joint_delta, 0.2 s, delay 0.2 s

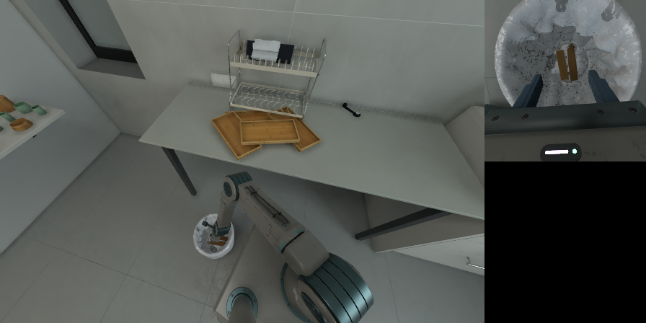R joints -62 100 20 89 15 -22 117, 94 444 319, -8 30 -95, 97 26 0, 70. Torso joints 414. Base. Head 29 55. Camera -13 185 1414, 50 28 -82, 48 -88 0

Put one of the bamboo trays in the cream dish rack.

R506494506514500487504500 E499500
